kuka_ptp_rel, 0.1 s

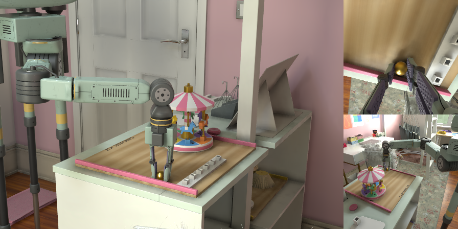R joints 42 93 -92 92 -87 88 -71, 777 31 792, 0 0 -100, 87 50 0, 26. Torso joints 616. Base. Camera 1714 -915 1364, -66 70 -28, 72 69 1

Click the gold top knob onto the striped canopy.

PTP_REL {A1 0.00, A2 0.23, A3 0.21, A4 0.00, A5 0.24, A6 0.21, A7 -0.01}
GRIP(0.2)
